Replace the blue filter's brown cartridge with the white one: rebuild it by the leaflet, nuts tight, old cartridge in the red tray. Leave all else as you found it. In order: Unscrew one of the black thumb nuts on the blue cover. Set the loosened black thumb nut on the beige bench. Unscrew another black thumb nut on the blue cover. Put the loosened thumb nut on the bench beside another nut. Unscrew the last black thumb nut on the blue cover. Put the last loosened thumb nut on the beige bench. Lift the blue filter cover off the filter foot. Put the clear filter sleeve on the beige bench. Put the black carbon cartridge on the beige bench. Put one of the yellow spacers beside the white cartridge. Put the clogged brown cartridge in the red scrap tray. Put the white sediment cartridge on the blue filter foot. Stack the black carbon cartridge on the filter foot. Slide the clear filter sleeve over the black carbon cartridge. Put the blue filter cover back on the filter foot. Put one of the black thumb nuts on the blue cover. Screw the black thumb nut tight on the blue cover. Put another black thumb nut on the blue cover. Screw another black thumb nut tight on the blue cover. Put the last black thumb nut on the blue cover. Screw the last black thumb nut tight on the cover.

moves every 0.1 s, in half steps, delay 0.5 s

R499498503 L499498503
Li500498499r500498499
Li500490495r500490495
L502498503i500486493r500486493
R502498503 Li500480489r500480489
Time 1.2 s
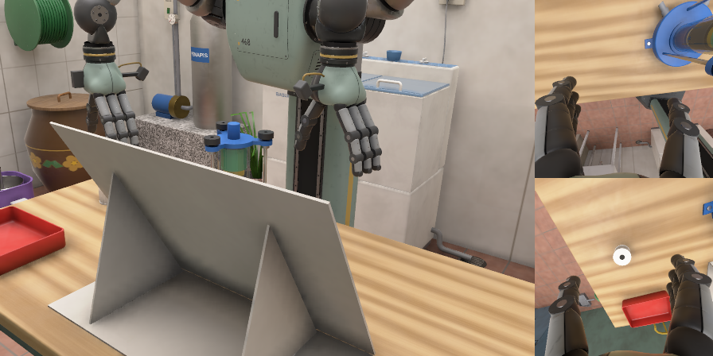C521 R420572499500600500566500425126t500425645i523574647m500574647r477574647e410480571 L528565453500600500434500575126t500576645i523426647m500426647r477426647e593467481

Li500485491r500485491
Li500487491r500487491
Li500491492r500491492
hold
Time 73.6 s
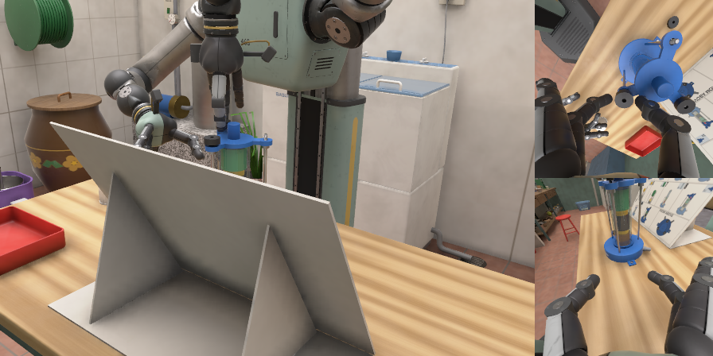C521 R455586504557534426421500439071t500455645i523601630m500543647r477602629e403571632 L480557476500600500485500401032t500526645i523403634m500475646r477401632e551460470

L501498502500560500500t500495500i500496496m500505500
L501500502500510500500t500499500m500503499r500497497e495512491
L501500502500452500500t500494498i500497497m500510496r500498498e497520486
L501498502500408500500t500490496i500501500m500517493r500502501
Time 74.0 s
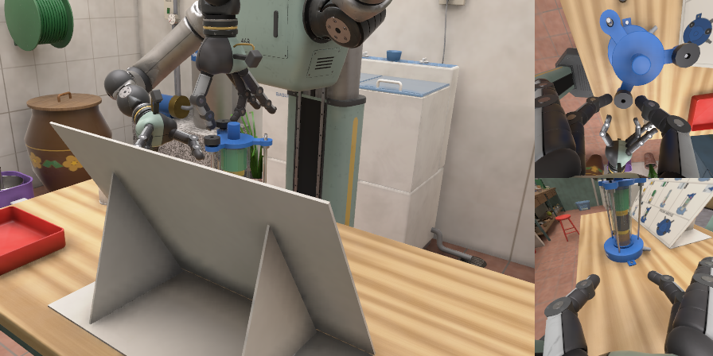C521 R455586504557534426421500439071t500455645i523601630m500543647r477602629e403571632 L480557476501600500417500444032t500526645i523401632m500475646r477401632e551459470

L501498502498390501500t500488495i500503503m500520492r500505504
L501498502497390499500i500504503m500519493r500506504
L501498502499390498500i500504503r500504503
L499498503500388500500i500504503r500502502
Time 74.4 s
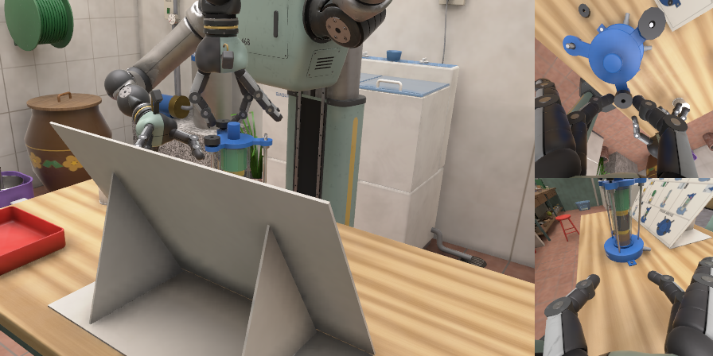C521 R455586504557534426421500439071t500455645i523601630m500543647r477602629e403571632 L480557476500600500401500486025t500521645i523402633m500479647r477401632e551460469

L501498502498388501500i500504503
L501498502498390501500e498512492
L499498503500388500500t500488496r500501500
L499498503500388500500r500502501
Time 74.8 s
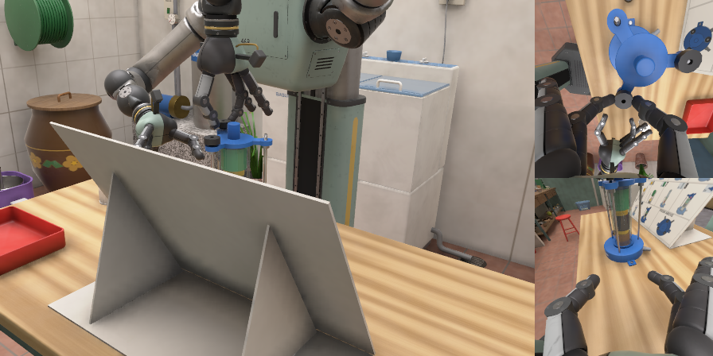C521 R455586504557534426421500439071t500455645i523601630m500543647r477602629e403571632 L480557476500600500437500423021t500520644i523406637m500481646r477408638e551463467

L501498502500390500500r500503502e496510493
L501498502497390499500r500505503
L499498503497390499500
L500498504500390500500r500502501
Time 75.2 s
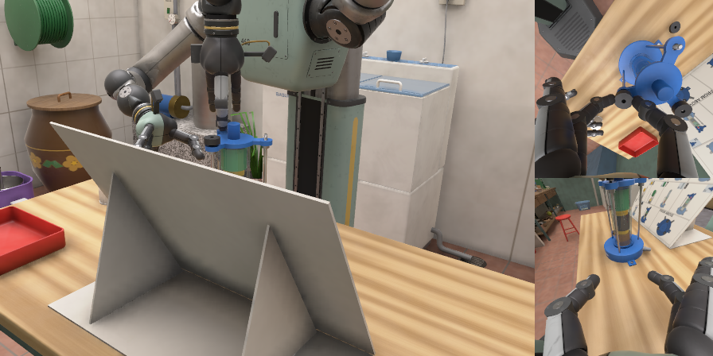C521 R455586504557534426421500439071t500455645i523601630m500543647r477602629e403571632 L480557476500600500514500401021t500520644i523410640m500481646r477411640e551464466

L501498502500388500500t500488496m500517494r500501501
L501498502500388500500
L500498504498390501500
L500498504498400501500r500497498e497492506
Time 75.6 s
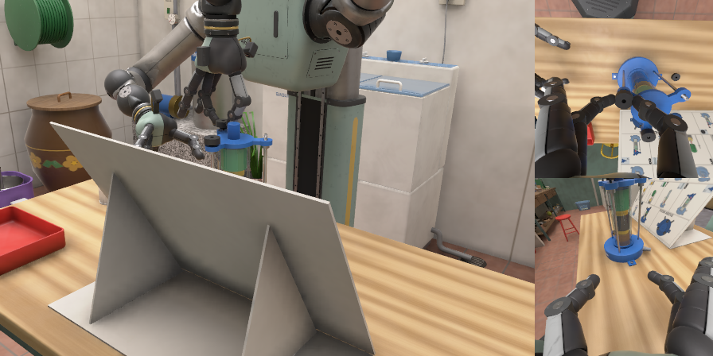C521 R455586504557534426421500439071t500455645i523601630m500543647r477602629e403571632 L480557476500600500583500444021t500520644i523411640m500481646r477413641e551466465

L501496502500440500500
L501494502500480500500
hold
Lr500501500
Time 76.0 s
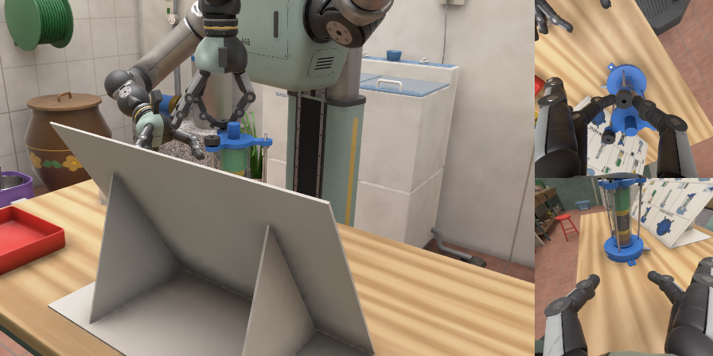C521 R455586504557534426421500439071t500455645i523601630m500543647r477602629e403571632 L480557476500600500597499524021t500521644i523411640m500482646r477415643e551467465

hold
Lr500502501
L501496502r500504502
L501492502
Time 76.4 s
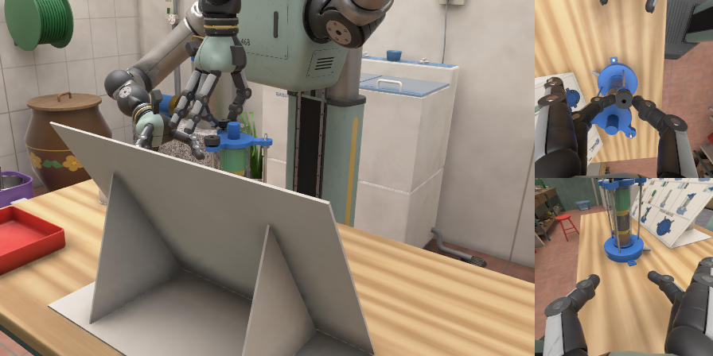C521 R455586504557534426421500439071t500455645i523601630m500543647r477602629e403571632 L480557476500600500576500566021t500520644i523411640m500481646r477413641e551465465

L501484502
L501470502500502500500r500503501
L504456500500504500500
L513448486500508500500r500503501
L526450469500510500500e528470526
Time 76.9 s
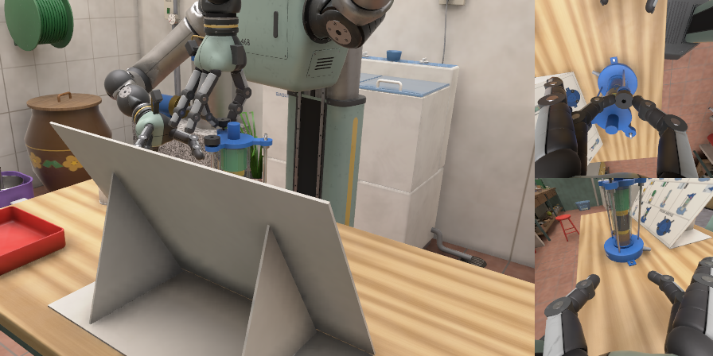C521 R455586504557534426421500439071t500455645i523601630m500543647r477602629e403571632 L480556476500600500576500565021t500520644i523411640m500481646r477415642e552465466

L544466448500512500500e541468532
L556480432499514498500e545478528
L564492421500516500500e544488521
L564502418500516500500e539494517
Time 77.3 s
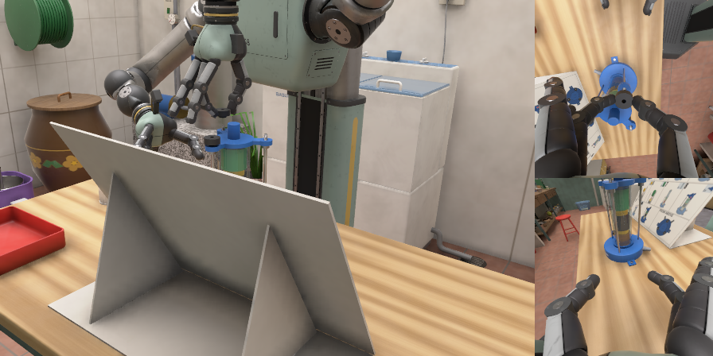C521 R455586504557534426421500439071t500455645i523601630m500543647r477602629e403571632 L480550476500600500577500564021t500520644i523411640m500481646r477420644e553463467

L560520428499516498500e526498510
L553540439499516498500e518510499
L541564450497516499500
L533586461497516499500
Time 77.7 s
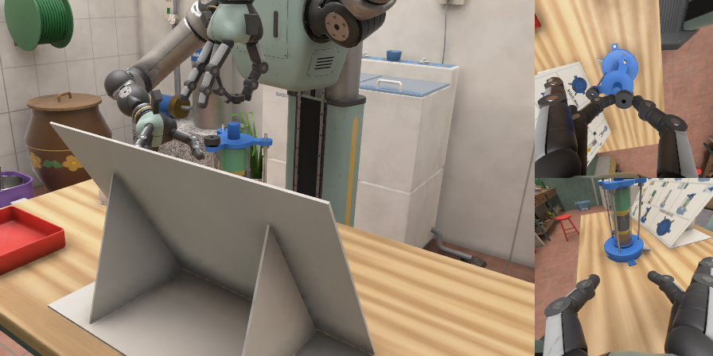C521 R455586504557534426421500439071t500455645i523601630m500543647r477602629e403571632 L489543465500600500582500557021t500520644i523411640m500481646r477421644e562458473

L530598467500516500500
L528602468500516500500
L526600469498516501500
L527600471498516501500
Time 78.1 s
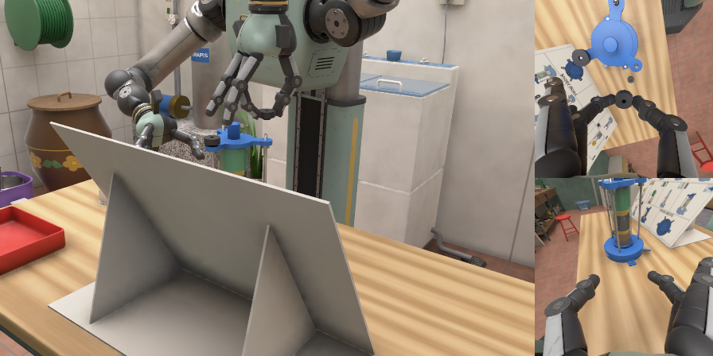C521 R455586504557534426421500439071t500455645i523601630m500543647r477602629e403571632 L501547449500600501589499546021t500520644i523411640m500481646r477421644e570458475

L526600472498516501500
L524596473498514501500
L521588477498512501500
L517574481498510501500
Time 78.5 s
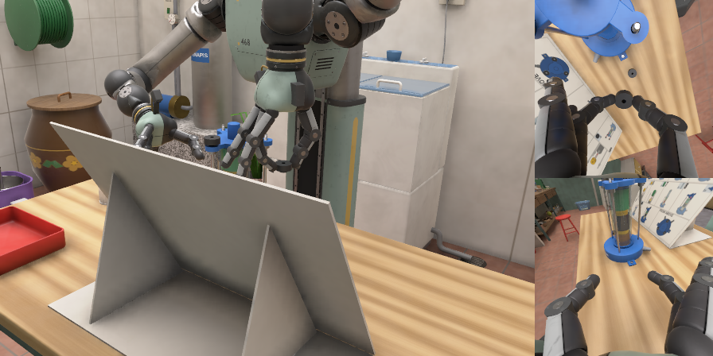C521 R455586504557534426421500439071t500455645i523601630m500543647r477602629e403571632 L508568440501600501594499535021t500520644i523411640m500481646r477421644e571467468

L510554490498506501500
L507536496498504501500t500491497m500512496r500501501
L503520501t500497499m500504499r500501500
L499510503t500501500m500499500r500500499
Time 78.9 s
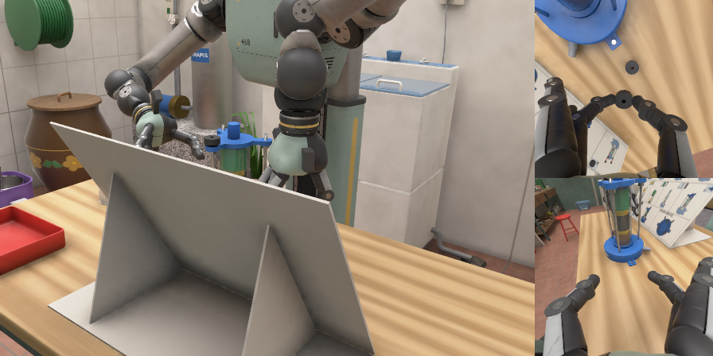C521 R455586504557534426421500439071t500455645i523601630m500543647r477602629e403571632 L513590433501600501597499524021t500520644i523411640m500481646r477421644e570477462

Lr500499500
Lt500501500r500499500
Lt500501500m500499500
Lt500504500m500497500
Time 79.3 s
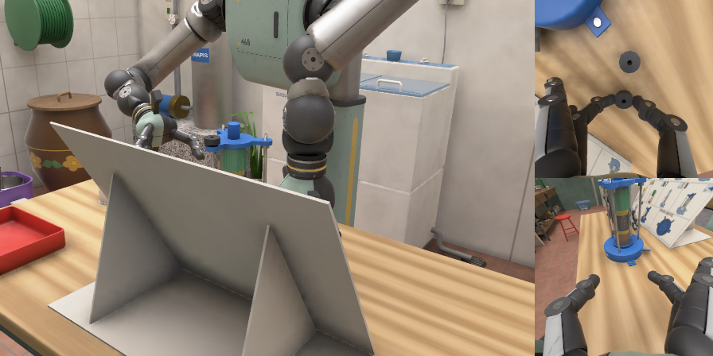C521 R455586504557534426421500439071t500455645i523601630m500543647r477602629e403571632 L516603430500600500598500519021t500520644i523411640m500481646r477421645e567484459

Lt500505500m500496500
Lt500504500i500499499r500499499
Li500493495r500488493
Li500494496r500484491
